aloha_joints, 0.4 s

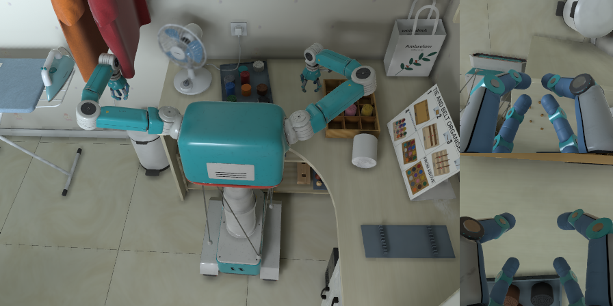R joints 93 78 -86 108 -79 80 89, 459 -326 113, 1 0 -100, -76 65 -1, 60, tips 0 -37 123, 36 0 123, 0 36 123, -37 0 123. L joints 91 126 -82 114 -70 92 60, 279 558 198, -1 1 -100, 60 80 0, 20, tips 0 17 123, 17 0 123, 0 -17 123, -17 0 123. Torso joints 321. Base. Camera -1026 -188 1621, 57 11 -81, 10 -99 -7
[1.596, 2.208, -1.436, 1.995, -1.228, 1.611, 1.055, 0.16, 0.000, 0.017, 0.123, 0.017, 0.000, 0.123, 0.000, -0.017, 0.123, -0.017, 0.000, 0.123, 1.630, 1.360, -1.497, 1.883, -1.371, 1.393, 1.547, 0.47, 0.000, -0.037, 0.123, 0.036, 0.000, 0.123, 0.000, 0.036, 0.123, -0.037, 0.000, 0.123, 0.321, 0.000, 0.000, 0.000]

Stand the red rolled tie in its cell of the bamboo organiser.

[1.597, 2.208, -1.433, 1.992, -1.226, 1.616, 1.053, 0.16, 0.000, 0.017, 0.123, 0.017, 0.000, 0.123, 0.000, -0.016, 0.123, -0.016, 0.000, 0.123, 1.715, 1.059, -1.510, 1.722, -1.353, 1.404, 1.671, 0.47, 0.000, -0.037, 0.123, 0.036, 0.000, 0.123, 0.000, 0.036, 0.123, -0.037, 0.000, 0.123, 0.320, 0.000, 0.000, 0.000]
